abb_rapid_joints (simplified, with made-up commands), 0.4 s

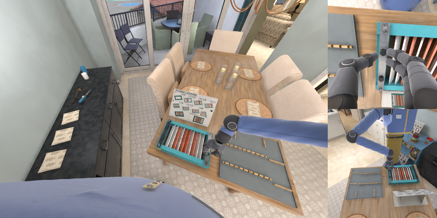R joints 77 42 -114 119 -65 -24 75, 535 -197 121, -1 0 -100, 2 100 0, 21, tips 0 -23 176, 15 20 177, -15 21 178. Torso joints 928. Base. Camera 130 20 975, 61 23 -76, 35 -94 -1
MoveAbsJ [77.1,41.7,-114.3,118.7,-65.1,-23.8,74.7], v10, fine, tool0;
g_MoveTo 20.8;
Set_thumb [0.0,-23.0,176.4];
Set_index [15.2,19.9,177.3];
Set_middle [-15.2,20.6,177.8];
Set_torso [928.0];
Set_base [0.0,0.0,0.0];

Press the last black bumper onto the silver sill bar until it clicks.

MoveAbsJ [81.7,41.3,-112.8,126.7,-70.8,-21.4,83.9], v200, fine, tool0;
g_MoveTo 59.3;
Set_thumb [0.0,-41.5,176.5];
Set_index [15.2,39.8,177.8];
Set_middle [-15.2,40.3,177.6];
